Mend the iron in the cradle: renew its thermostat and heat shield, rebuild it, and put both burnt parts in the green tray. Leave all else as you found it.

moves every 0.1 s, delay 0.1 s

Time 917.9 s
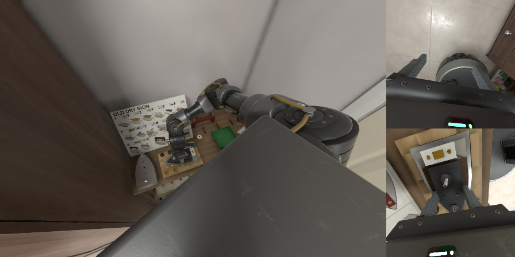C555 R482694333500600500534500406057e528594360 L432763139500600500468500595110e442644182 E460555

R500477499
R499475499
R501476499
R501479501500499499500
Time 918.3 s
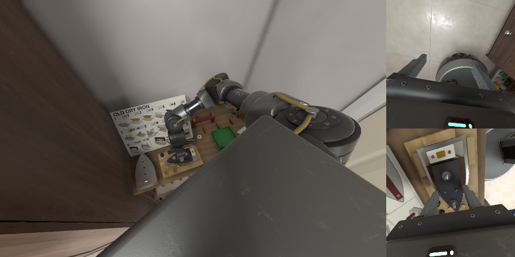C555 R482685333499600500534500406058e528588363 L431763139500600500468500595110e442644182 E460555

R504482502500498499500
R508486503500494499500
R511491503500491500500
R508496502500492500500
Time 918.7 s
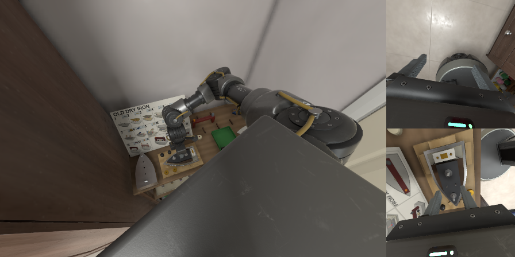C555 R484679333500600500539500408045e530584364 L432763139500600500468500595110e442644182 E460555

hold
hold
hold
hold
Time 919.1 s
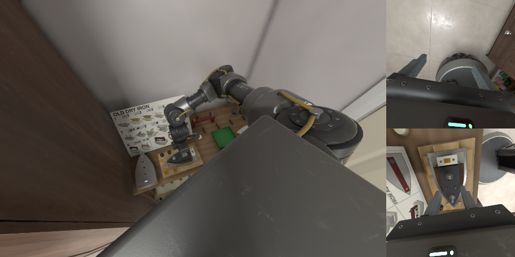C555 R485678334500600500544500410045e531584365 L431763139500600500468500595110e442644182 E460555

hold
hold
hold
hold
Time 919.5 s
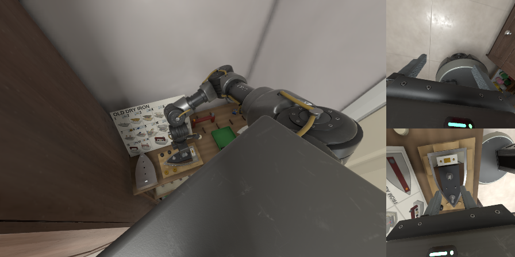C555 R485678334500600500543500410045e530584365 L431763139500600500468500595110e442644182 E460555

R504497502500504500528
R509495503500507500500
R509499503500508500500
R505505501500506500500
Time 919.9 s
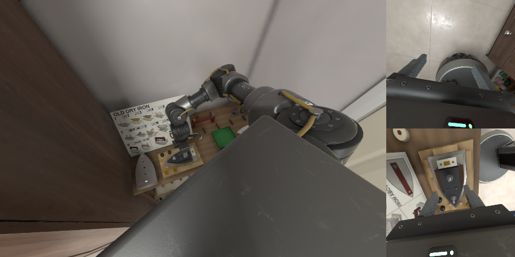C555 R487677335500600500537500407073e533583366 L431763139500600500468500595110e442644182 E460555

R502506501
R500503501
hold
hold
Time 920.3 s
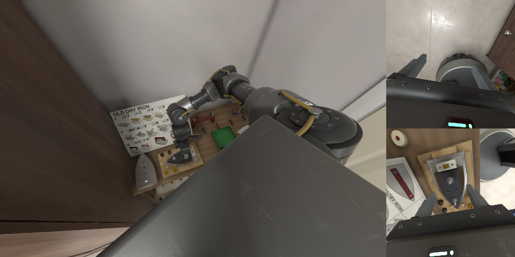C555 R488679335500600500534500406073e534584365 L432763139500600500468500595110e442644182 E460555

hold
R494505497
R488512495
R485521495
R486527496
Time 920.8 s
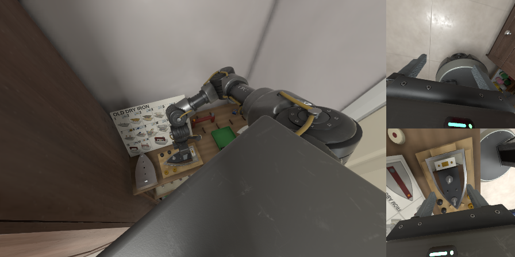C555 R485682334500600500534500406073e530588363 L431763139500600500468500595110e442644182 E460555

R491528497
R497526498
R500520499
R500514500
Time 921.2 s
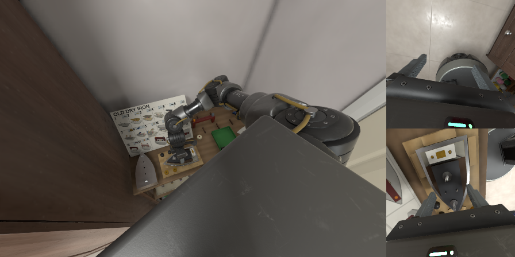C555 R482692333500600500534500406073e528594360 L432763139500600500468500595110e442644182 E460555

R500507500
hold
hold
R500500500500500500472
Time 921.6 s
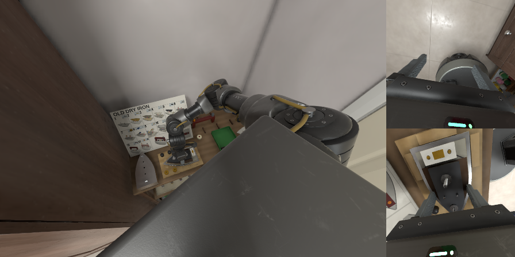C555 R482695333500600500534500406073e528595359 L432763139500600500468500595110e442644182 E460555

hold
hold
hold
hold
